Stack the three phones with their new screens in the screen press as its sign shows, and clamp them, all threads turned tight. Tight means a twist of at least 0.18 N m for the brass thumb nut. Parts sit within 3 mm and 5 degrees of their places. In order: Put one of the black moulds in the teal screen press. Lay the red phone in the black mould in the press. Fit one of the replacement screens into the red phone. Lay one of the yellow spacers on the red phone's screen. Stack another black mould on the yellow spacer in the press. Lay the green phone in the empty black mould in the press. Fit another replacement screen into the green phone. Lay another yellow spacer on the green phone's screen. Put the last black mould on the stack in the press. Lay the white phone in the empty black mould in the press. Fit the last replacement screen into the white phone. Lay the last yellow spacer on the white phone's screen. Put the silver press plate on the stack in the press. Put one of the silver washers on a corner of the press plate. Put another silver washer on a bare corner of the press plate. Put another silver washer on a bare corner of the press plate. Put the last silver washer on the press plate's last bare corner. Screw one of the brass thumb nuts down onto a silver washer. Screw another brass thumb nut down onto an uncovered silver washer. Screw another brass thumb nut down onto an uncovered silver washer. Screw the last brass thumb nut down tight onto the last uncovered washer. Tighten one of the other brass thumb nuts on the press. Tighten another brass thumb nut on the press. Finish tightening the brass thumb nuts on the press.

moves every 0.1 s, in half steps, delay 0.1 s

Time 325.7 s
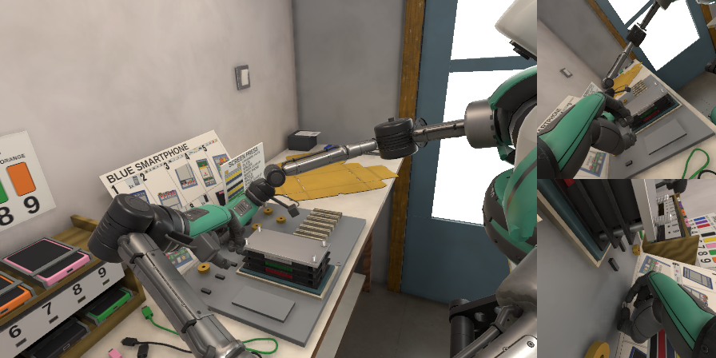C523 R462620437455583533438498421001t517535607i518559608m506543574r491540566l480539559e578564450 L476584365516594531453535419017t515469625i523437625m506437625r490459566l479461559e512574281

Rt501500498i501498498m500500499r500501499l499500500
Rt501503497i501496497m500500497r500500497l499500498
Rt501505498i501494498l500500497
R500500500m500500497r499500497
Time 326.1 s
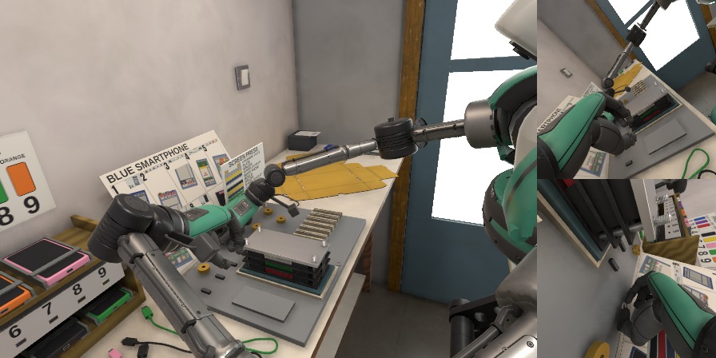C523 R462620437455583533438498421002t518534606i519558608m506543573r491540565l479539558e578564450 L476584365517594531453535419017t515469625i523437625m506437625r490459566l479461559e512574281

Rt500503499i501495498m500500497r499500497l500500498
Ri501496498m500500497r500500497l500500498
Rm500500497r500500497l500500498
R503494498m500500497r500501498l500501498
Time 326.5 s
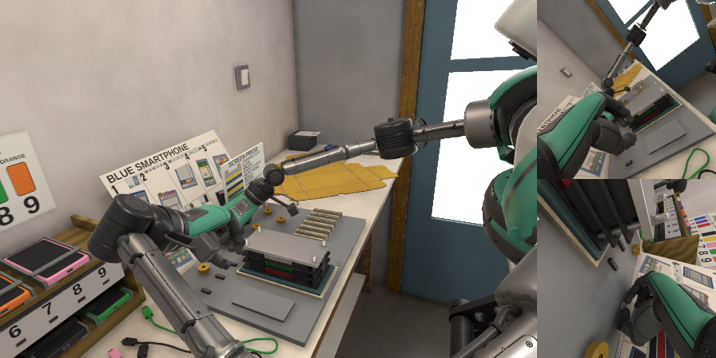C523 R461620437456584532438498421001t518534606i519557609m507543569r490540561l479539555e578564450 L476584365517594531453535419017t515469625i523437625m506437625r490459566l479461559e512574281

R509482495r500501498
R515462493498502501500m500501498
R523442491t500503499i500498499r500501499l500501499
R527424491t500503499i500497499m500501499r500501499
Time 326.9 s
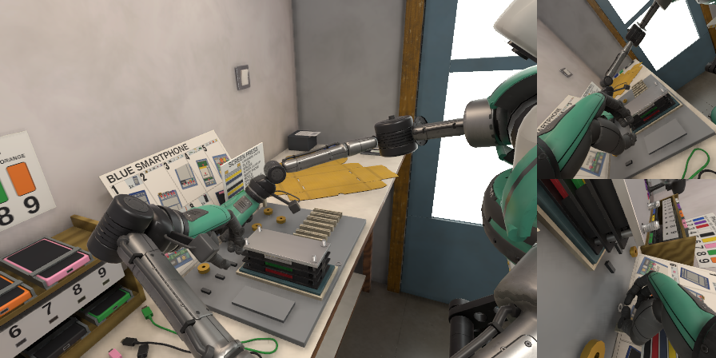C523 R463617436456584532438497422000t518536605i519554607m507544566r490541559l479540553e579562452 L476584365517594531453535419017t515469625i523437625m506437625r490459566l479461559e512574281

R519444493t500503499m500500498r500501498l500501499
Rt500498502i500502502m500500501r500500501l500500501
Rt500502502i500499502m500499510r500499508l501498507
R500500500t500499502i500503502
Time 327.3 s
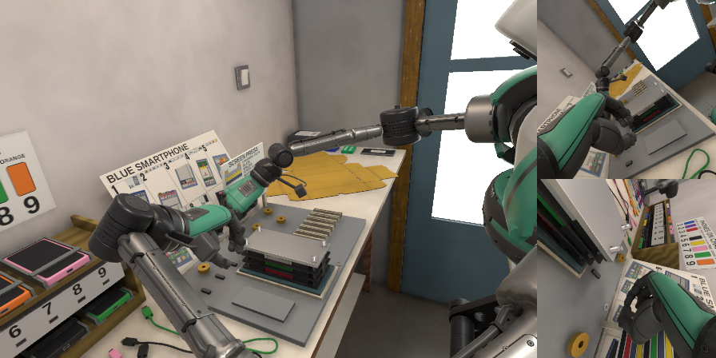C523 R467606435456584532438497422000t518538605i519552606m507544564r490541558l478541552e583557457 L476584365516594531453535419017t515469625i523437625m506437625r490459566l479461559e512574281

R500484500t500494501i499509500
R501462502t500491500i499511500l500500502
R497436502500498500500
R489422505500494500500i499504500
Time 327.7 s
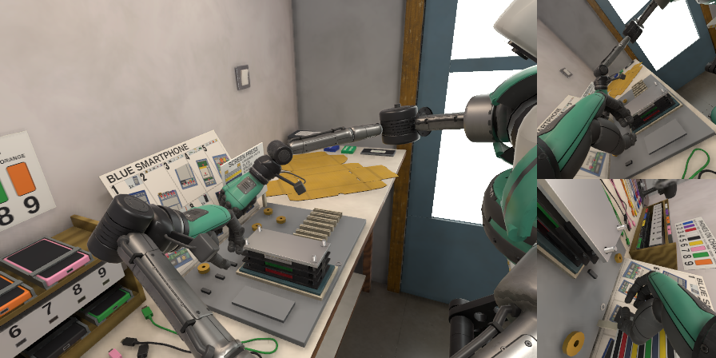C523 R467603435456584532438497422003t518534607i519560608m507543575r490540566l479539559e583556457 L476584365517594531453535419017t515469625i523437625m506437625r490459566l479461559e512574281

R479458508500490500500
R474526511500486500500
R480580513500488500500
R488596507
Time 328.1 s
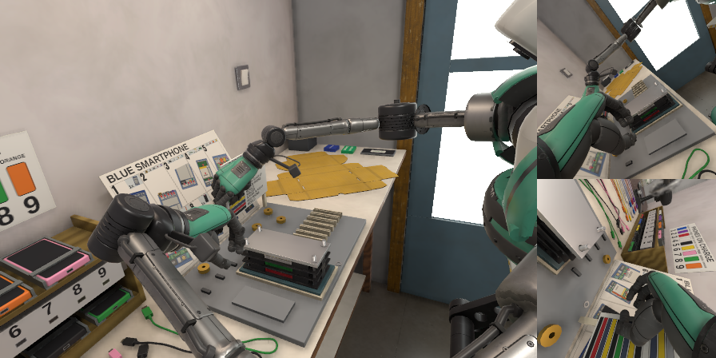C523 R463596436454584529443497418009t518530606i518564608m507543575r490540566l479539560e580555454 L476584365516594531453535419017t515469625i523437625m506437625r490459566l479461559e512574281

R495586508l499499501e494534483
R497568507l499499502
R496540505
Rl499499503
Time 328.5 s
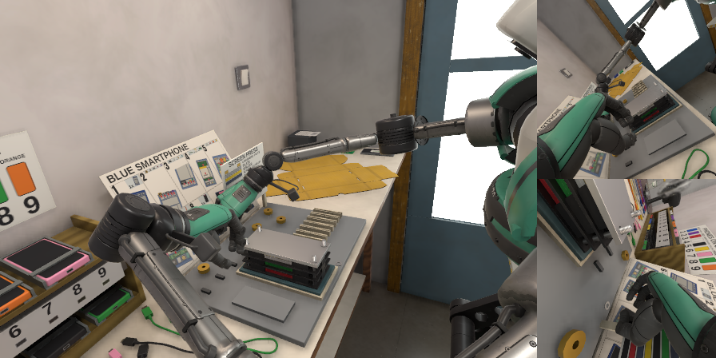C523 R462612437452583528445497416009t518530606i518564608m507543575r490540566l479539558e578562451 L476584365516594531453535419017t515469625i523437625m506437625r490459566l479461559e512574281

R497508507
Rt499500500l498500503
Rl498500504
R497514507
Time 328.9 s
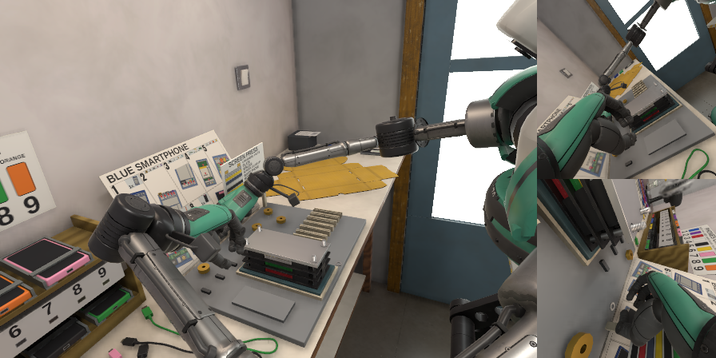C523 R462614437452583529445497417009t518530606i518564608m507543575r490540566l479539558e578563450 L476584365516594531453535419017t515469625i523437625m506437625r490459566l479461559e512574281

R497530507
R495538508l498500504
R495532508
R495522508
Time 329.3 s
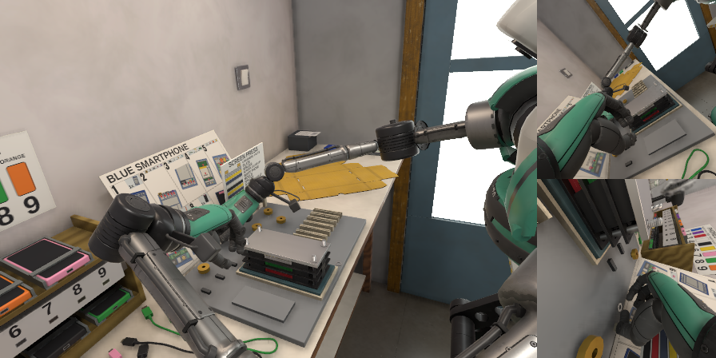C523 R462619436451582529445497417009t517530606i518564608m507543575r490540566l479539559e578565450 L476584365516594531453535419017t515469625i523437625m506437625r490459566l479461559e512574281

R495512508l498500504
hold
Rl498500505
Rt500501500i500499500l499500504
R495504508t500505500i500495500l500500502
R497502507l500500501
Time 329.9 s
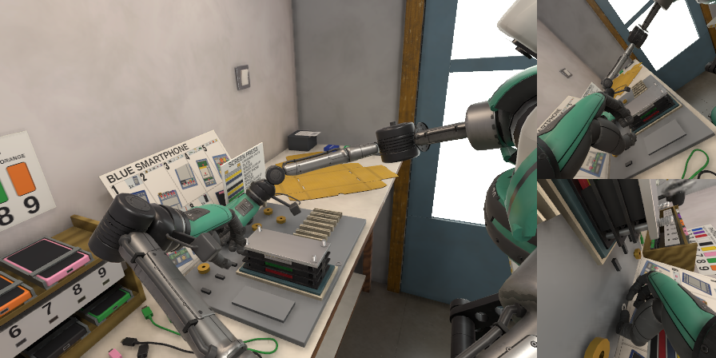C523 R462620436451582529445496417009t517530606i518564608m507543575r490540566l478539559e578566449 L476584365516594531453535419017t515469625i523437625m506437625r490459566l479461559e512574281

R499500505i501495500
Ri501495500
Rt500502500i501495500
Rt500502500i501494500
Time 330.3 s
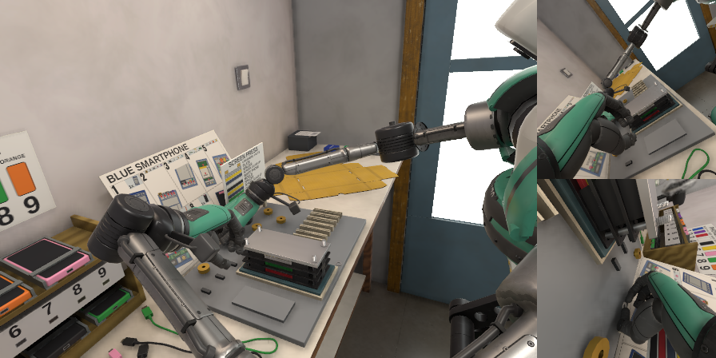C523 R462620437452583529445497417002t518534607i518559608m507543575r490540566l480539559e578566449 L476584365516594531453535419017t515469625i523437625m506437625r490459566l479461559e512574281

R499500505t500499499i500498498l499500500
R499500505t500502498i500496497m500500498r500500498l499501499
Rt501503497i501496496m500500497r500500497l500500497
Rt501504498i501496498m500500497l500500498
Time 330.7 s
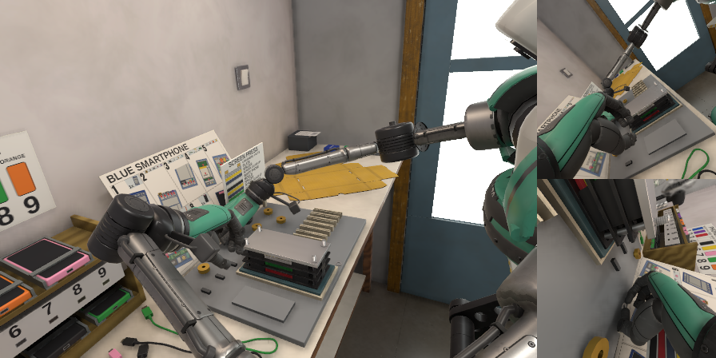C523 R462620437452583528445497417002t517533606i518557608m507544574r490540566l479539559e578566449 L476584365516594531453535419017t515469625i523437625m506437625r490459566l479461559e512574281

Rt501505498i501495498m500500497r500500497l500500498
Rm500500497r500500497l500500498
Rt500504498m500500497l500500498
Rm500500497r499500497l500500498
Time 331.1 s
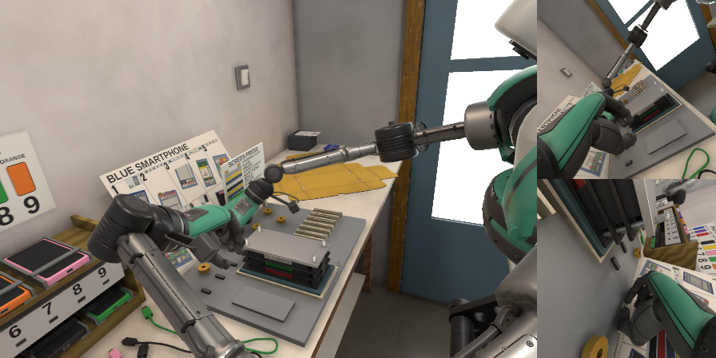C523 R462620437453583528445497417001t518534606i519557608m507544570r491540562l479540556e578566449 L476584365517594531453535419017t515469625i523437625m506437625r490459566l479461559e512574281

hold
R504490500t500504499i501495498m500500497r500500497l500500498
R511478498m500500497r500501497l500501498
R518458496m500500497l500501498
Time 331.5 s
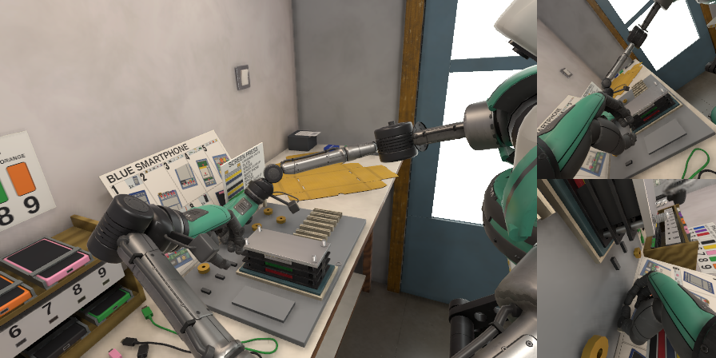C523 R462620437453584528445497417000t518538604i519553606m507544567r490540560l479540554e578566449 L476584365517594531453535419017t515469625i523437625m506437625r490459566l479461559e512574281

R525440494500500500500t500502500i500498500m500501497r500501498
R526426493r500501498l500501498
R519450493t500503499i500497499
R508480498t500503499r499501499
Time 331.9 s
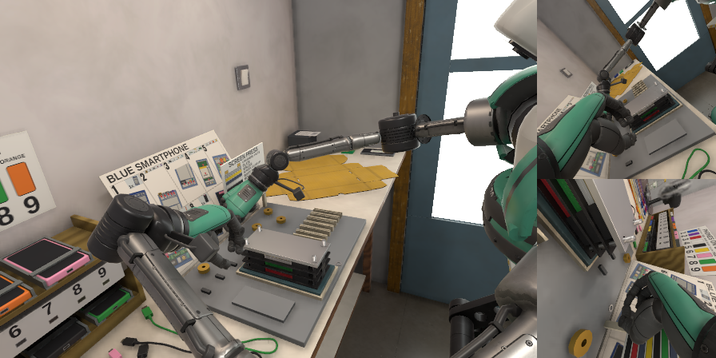C523 R466609436453583529445497417000t518539605i519551607m507544563r490541557l479541551e582561455 L476584365517594531453535419017t515469625i523437625m506437625r490459566l479461559e512574281

Rt500503499i501497499r499502499
Rt500502500i500498500
R500490500t500501500i500499500r500501500l500500501
R502468499t500497501i499505501m500499504r500500503l500499502
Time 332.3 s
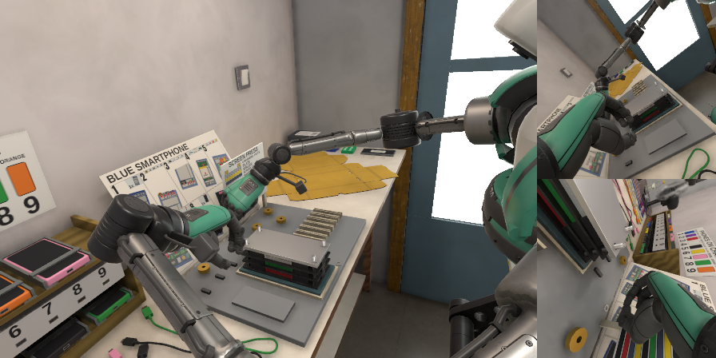C523 R467606435453584528445497417000t518539605i520551607m507545563r490543556l478542550e583560456 L476584365517594531453535419017t515469625i523437625m506437625r490459566l479461559e512574281

R497444502500502500500t500492502i499511500m500499508r500498507l501498506
R487424506500504500500t499491501i498512500m499499510r500498506l501497507
R477444509500508500500i499509500
R470506512500512500500m500500502r500500502l500499504
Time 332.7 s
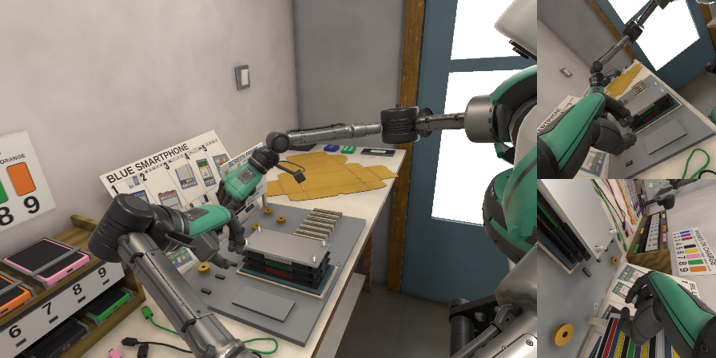C523 R466596436453584529444497417004t518533607i518560607m507543570r490541562l479540556e582556456 L476584365517594531453535419017t515469625i523437625m506437625r490459566l479461559e512574281

R472564515500512500500t500499500m500500502r500500502l500500502
R482596513500508500500r500500502l500500502e486534478
R493594511l499500503
R496578512r500500502
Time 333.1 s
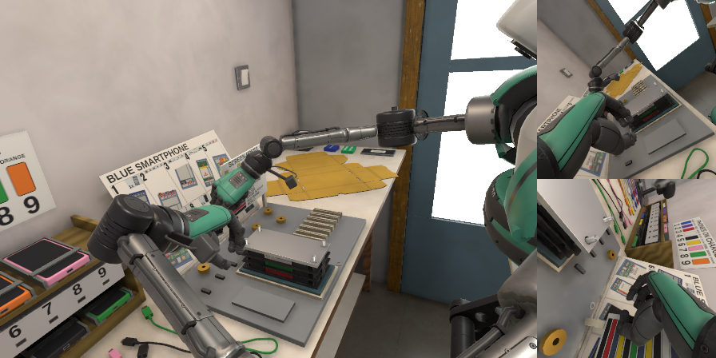C523 R461603437455583532438497421009t518530606i518564608m506543574r490541564l480539557e578558452 L476584365516594531453535419017t515469625i523437625m506437625r490459566l479461559e512574281

R496556512r500499501
Rr500499501l499500504
R497516511
Rl498499505
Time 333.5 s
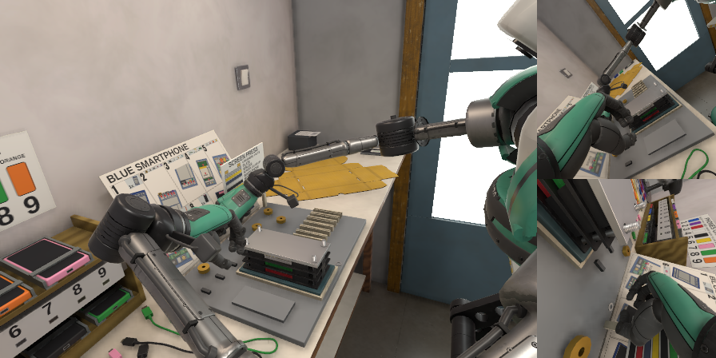C523 R461613437454582533438497422009t518530606i518564608m506543574r490540565l480540557e578563451 L476584365516594531453535419017t515469625i523437625m506437625r490459566l479461559e512574281

hold
R496518509l498499505
R495532510l498499505
R495542510l498500506
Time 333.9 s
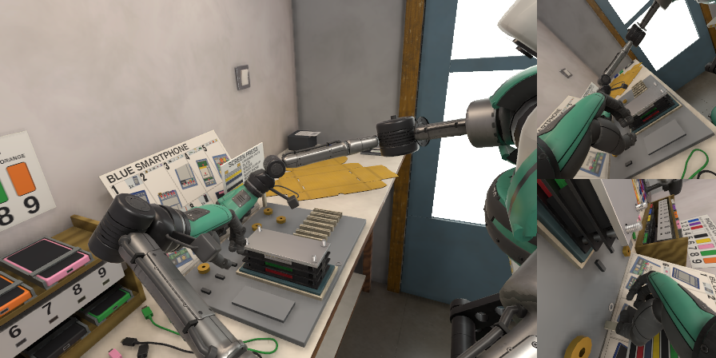C523 R461614437454582533438497422009t517530607i518564608m506543574r490540566l479539558e579563451 L476584365516594531453535419017t515469625i523437625m506437625r490459566l479461559e512574281

R496538512l498500506
R496530512
Rl498500506
hold
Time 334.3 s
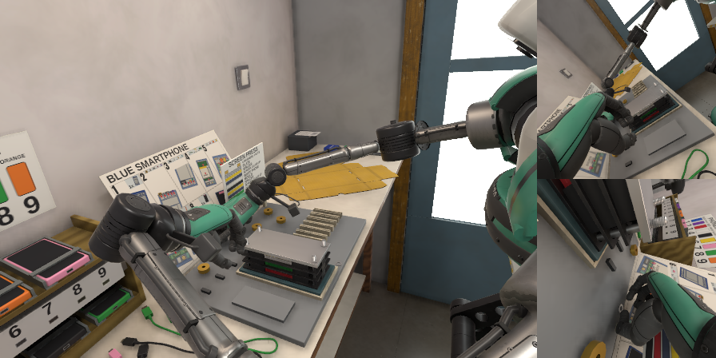C523 R461619437453582533438497422009t517530607i518564608m506543574r490540566l479539559e578566449 L477584365516594531453535419017t515469625i523437625m506437625r490459566l479461559e512574281

Rl498500506
Rl498500507
R496508509
R499502503498500497500
R502496499501500497500
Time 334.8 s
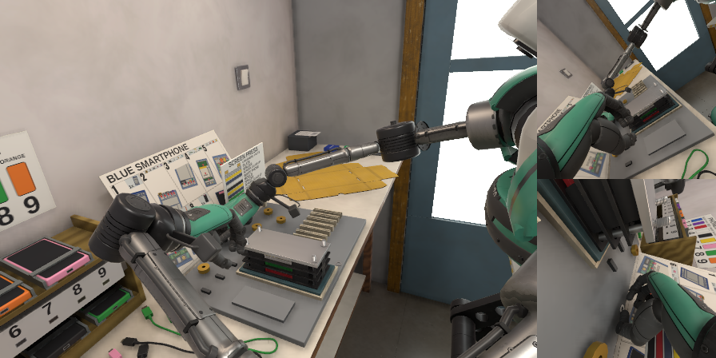C523 R461619437453582534438496422009t517530607i518564608m506543574r490540566l479538560e579566450 L477584365516594531453535419017t515469625i523437625m506437625r490459566l479461559e512574281

R502492496503500498500l497501504
R504490495508500498500l497500504
R503490498511500498500l498501503e496480505
R504494500513500499500l501501498
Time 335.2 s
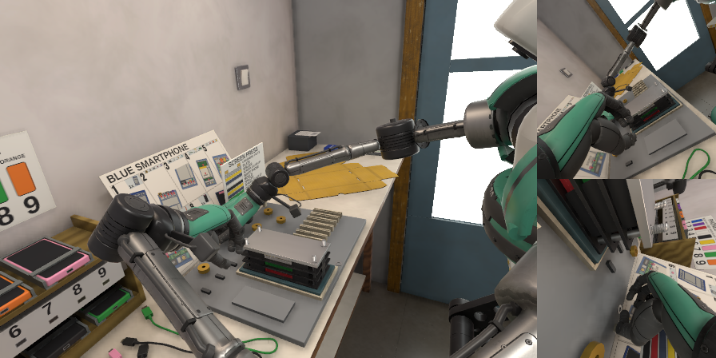C523 R462617436452580537438499422009t517530607i518564608m506543574r490540566l476539565e580564451 L476584365517594531453535419017t515469625i523437625m506437625r490459566l479461559e512574281

R504492502514500501500l503500496
R505494504514500501500l502501496
R503494505514500501500l501500497
R502496503516500500500
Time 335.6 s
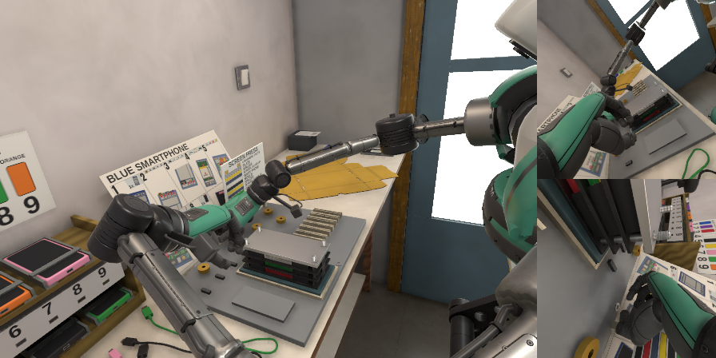C523 R463616437453576545437506422009t517530607i518564608m506543574r490540566l478539562e579561452 L476584365517594531453535419017t515469625i523437625m506437625r490459566l479461559e512574281

R504496502516500500500l501500499
R504494502514500501500l501500499
R503494505513502502500
R502494503510502501500
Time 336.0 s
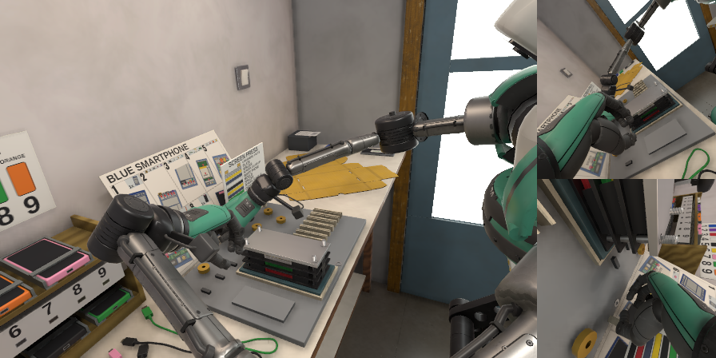C523 R463615438453571553437515423009t517530607i518564608m506543574r490540566l478539560e579560452 L476584365517594531453535419017t515469625i523437625m506437625r490459566l479461559e512574281

hold
hold
R500500500
hold
Ri501498501
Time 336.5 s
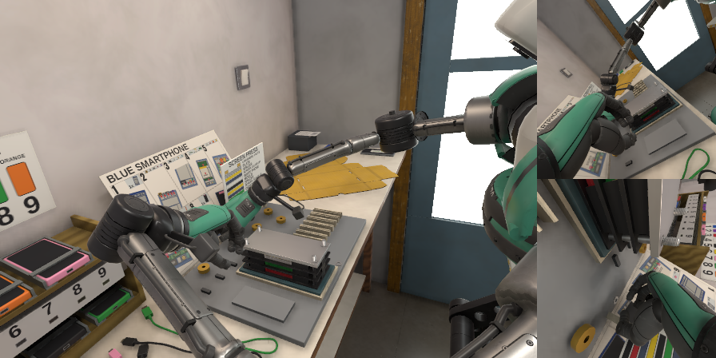C523 R463614439453568556437518425009t517530607i518564608m506543574r490540566l479539560e579560452 L476584365517594531453535419017t515469625i523437625m506437625r490459566l479461559e512574281

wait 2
Ri501498501
hold
Ri501498501
hold
Ri501498501
hold
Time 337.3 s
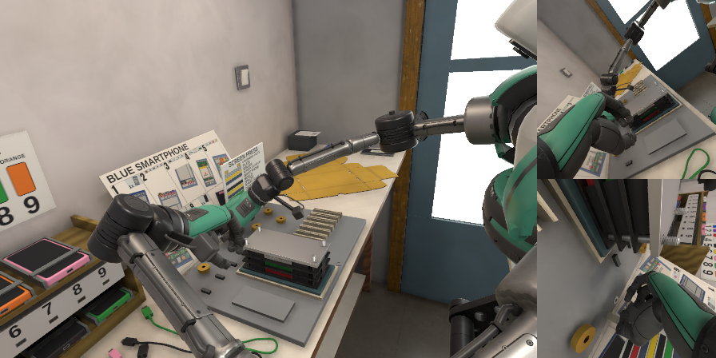C523 R463614439453568556437518425007t517530607i520560610m506543574r490540566l479539560e579560452 L476584365517594531453535419017t515469625i523437625m506437625r490459566l479461559e512574281

Ri500498501
Ri500498501
hold
Ri500498501
Rt503501500i500502502
Rt522512502i501517507m499502514r500500502
Rt541529496i503550507m498525543r499507531l500500513
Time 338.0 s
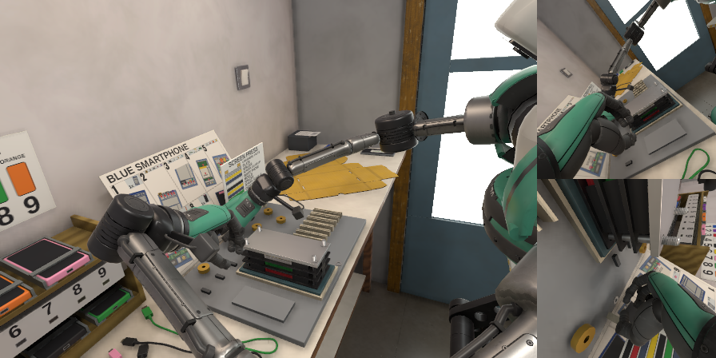C523 R463614439453568556437518425006t519530607i520559613m506543575r490540566l479539560e579560452 L476584365517594531453535419017t515469625i523437625m506437625r490459566l479461559e512574281

Rt544546484i506575489m498575546r494546554l494517537
Rt526555471i506566477m499605512r494591538l483556540
Rt505551466m500585485r495593506l479579514
Rt492536472r496558482l486562492
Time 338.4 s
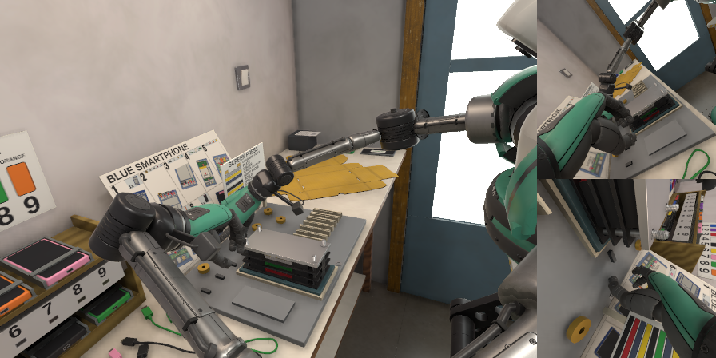C523 R464612440453568556437518425038t566580593i526637603m504630619r485604621l468572604e579559453 L477584365516594531453535419017t515469625i523437625m506437625r490459566l479461559e512574281

Rt493513489i499499502m500506495l494525488
Rt497497502i494478519m500479514r499502498l498507494
Rt496480512i490447530m499431519r501461517l501485509
Rt486466513i491421523m501402486r505415502l510449510
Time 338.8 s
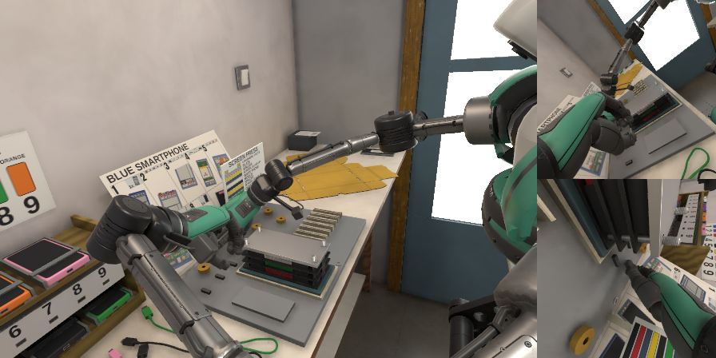C523 R463614438453568556437518425019t558600577i523631610m504638615r483637605l458617591e579560452 L476584365517594531453535419017t515469625i523437625m506437625r490459566l479461559e512574281

Rt474456505i497427508m502419457r507410467l519425483
Rt470460495r505444449l516441460
Ri501483497r502483461l512475460
Rt490488497i500494498m501498493
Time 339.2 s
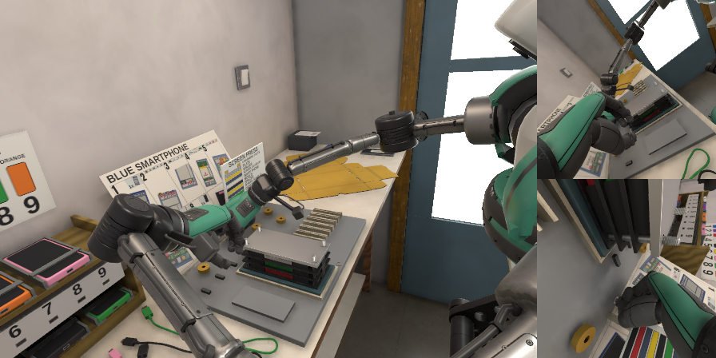C523 R463614439453568556437518425000t530553584i517551626m506544580r490541576l477539571e579560452 L476584365517594531453535419017t515469625i523437625m506437625r490459566l479461559e512574281

Rt496497498i500498499m501500495r500499494l501500494
R500500500t498498499i500498499l500500498
R502502499497498499500
R501506497496496500500
